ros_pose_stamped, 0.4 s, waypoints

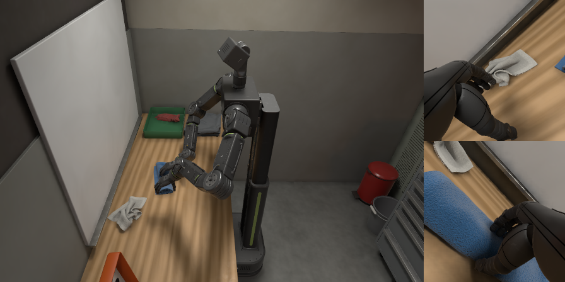R 450 -20 26, 25 5 -97, 95 18 26, 46, tips 13 9 105, 18 67 105, 3 68 105, -10 68 102, -22 68 93. L 413 242 182, 0 -1 -100, -100 -1 0, 70, tips 12 2 104, 18 -81 106, 3 -81 105, -11 -81 102, -23 -80 89. Base. Camera 214 1279 1254, -2 -81 -59, -100 1 2
right_pose: {position: {x: 0.4497, y: -0.0195, z: 0.0260}, orientation: {x: 0.632, y: 0.764, z: 0.101, w: 0.083}}
right_gripper: {position: 0.0462}
right_thumb: {thumb_x: 0.0129, thumb_y: 0.0088, thumb_z: 0.1048}
right_index: {index_x: 0.0176, index_y: 0.0672, index_z: 0.1051}
right_middle: {middle_x: 0.0032, middle_y: 0.0681, middle_z: 0.1052}
right_ring: {ring_x: -0.0104, ring_y: 0.0684, ring_z: 0.1021}
right_little: {little_x: -0.0222, little_y: 0.0680, little_z: 0.0935}
left_pose: {position: {x: 0.4132, y: 0.2416, z: 0.1816}, orientation: {x: 0.710, y: -0.704, z: 0.005, w: 0.003}}
left_gripper: {position: 0.0697}
left_thumb: {thumb_x: 0.0124, thumb_y: 0.0017, thumb_z: 0.1042}
left_index: {index_x: 0.0176, index_y: -0.0807, index_z: 0.1057}
left_middle: {middle_x: 0.0032, middle_y: -0.0805, middle_z: 0.1052}
left_ring: {ring_x: -0.0106, ring_y: -0.0806, ring_z: 0.1021}
left_little: {little_x: -0.0230, little_y: -0.0801, little_z: 0.0894}
base: {forward: 0.0000, left: 0.0000, turn_left: 0.000}

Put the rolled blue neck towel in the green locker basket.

right_pose: {position: {x: 0.4555, y: -0.0191, z: 0.0254}, orientation: {x: 0.632, y: 0.764, z: 0.101, w: 0.082}}
right_gripper: {position: 0.0333}
right_thumb: {thumb_x: 0.0129, thumb_y: 0.0149, thumb_z: 0.1048}
right_index: {index_x: 0.0176, index_y: 0.0596, index_z: 0.1052}
right_middle: {middle_x: 0.0032, middle_y: 0.0603, middle_z: 0.1052}
right_ring: {ring_x: -0.0104, ring_y: 0.0606, ring_z: 0.1021}
right_little: {little_x: -0.0233, little_y: 0.0759, little_z: 0.0915}
left_pose: {position: {x: 0.4131, y: 0.2417, z: 0.1817}, orientation: {x: 0.710, y: -0.704, z: 0.005, w: 0.003}}
left_gripper: {position: 0.0692}
left_thumb: {thumb_x: 0.0127, thumb_y: 0.0015, thumb_z: 0.1047}
left_index: {index_x: 0.0175, index_y: -0.0802, index_z: 0.1058}
left_ring: {ring_x: -0.0105, ring_y: -0.0808, ring_z: 0.1020}
left_little: {little_x: -0.0235, little_y: -0.0794, little_z: 0.0898}
